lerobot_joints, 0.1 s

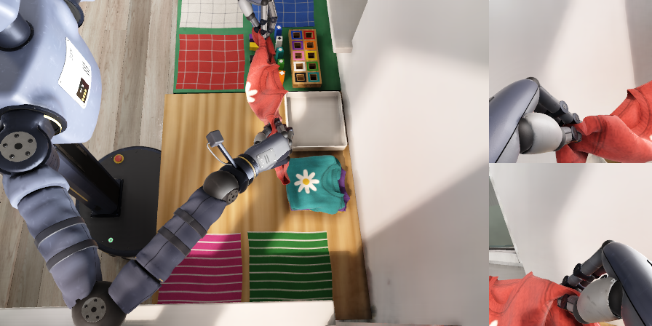R joints 77 63 -81 112 65 -14 71, 577 -115 1175, 16 82 -55, 94 5 34, 0, tips 16 39 125, 22 53 126, 4 52 125, -12 47 122, -28 48 110. L joints 51 47 -31 120 59 -62 42, 558 126 1207, 26 -51 -82, -88 23 -42, 0, tips 14 -43 125, 23 -52 126, 3 -51 127, -13 -47 122, -28 -49 109. Torso joints 774. Base. Camera 487 -534 1985, 2 37 -93, 100 -3 1
{"right_j1.pos": 77.2, "right_j2.pos": 62.8, "right_j3.pos": -81.3, "right_j4.pos": 112.4, "right_j5.pos": 64.6, "right_j6.pos": -14.3, "right_j7.pos": 71.0, "right_grip.pos": 0, "right_thumb_x.pos": 15.5, "right_thumb_y.pos": 39.0, "right_thumb_z.pos": 124.9, "right_index_x.pos": 22.1, "right_index_y.pos": 52.8, "right_index_z.pos": 126.4, "right_middle_x.pos": 4.5, "right_middle_y.pos": 51.5, "right_middle_z.pos": 125.4, "right_ring_x.pos": -12.1, "right_ring_y.pos": 47.1, "right_ring_z.pos": 122.0, "right_little_x.pos": -28.0, "right_little_y.pos": 48.4, "right_little_z.pos": 109.6, "left_j1.pos": 50.6, "left_j2.pos": 46.7, "left_j3.pos": -30.9, "left_j4.pos": 119.6, "left_j5.pos": 58.8, "left_j6.pos": -62.1, "left_j7.pos": 41.7, "left_grip.pos": 0, "left_thumb_x.pos": 14.1, "left_thumb_y.pos": -43.1, "left_thumb_z.pos": 125.3, "left_index_x.pos": 23.0, "left_index_y.pos": -51.6, "left_index_z.pos": 126.1, "left_middle_x.pos": 2.5, "left_middle_y.pos": -51.4, "left_middle_z.pos": 126.8, "left_ring_x.pos": -12.6, "left_ring_y.pos": -46.7, "left_ring_z.pos": 121.9, "left_little_x.pos": -27.6, "left_little_y.pos": -49.2, "left_little_z.pos": 109.3, "t1.pos": 774.2, "forward.pos": 0.0, "left.pos": 0.0, "turn_left.pos": 0.0}

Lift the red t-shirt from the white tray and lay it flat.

{"right_j1.pos": 71.2, "right_j2.pos": 62.1, "right_j3.pos": -69.4, "right_j4.pos": 113.7, "right_j5.pos": 65.8, "right_j6.pos": -25.2, "right_j7.pos": 62.9, "right_grip.pos": 0, "right_thumb_x.pos": 19.2, "right_thumb_y.pos": 74.0, "right_thumb_z.pos": 107.3, "right_index_x.pos": 18.9, "right_index_y.pos": 30.8, "right_index_z.pos": 115.8, "right_middle_x.pos": 4.8, "right_middle_y.pos": 42.6, "right_middle_z.pos": 120.5, "right_ring_x.pos": -12.1, "right_ring_y.pos": 47.0, "right_ring_z.pos": 122.1, "right_little_x.pos": -27.9, "right_little_y.pos": 48.4, "right_little_z.pos": 109.5, "left_j1.pos": 50.5, "left_j2.pos": 46.8, "left_j3.pos": -30.8, "left_j4.pos": 119.7, "left_j5.pos": 58.7, "left_j6.pos": -62.1, "left_j7.pos": 41.8, "left_grip.pos": 0, "left_thumb_x.pos": 19.7, "left_thumb_y.pos": -79.5, "left_thumb_z.pos": 107.1, "left_index_x.pos": 18.4, "left_index_y.pos": -30.7, "left_index_z.pos": 116.3, "left_middle_x.pos": 5.0, "left_middle_y.pos": -38.6, "left_middle_z.pos": 119.6, "left_ring_x.pos": -12.6, "left_ring_y.pos": -46.6, "left_ring_z.pos": 121.8, "left_little_x.pos": -27.5, "left_little_y.pos": -49.9, "left_little_z.pos": 109.3, "t1.pos": 775.2, "forward.pos": 0.0, "left.pos": 0.0, "turn_left.pos": 0.0}
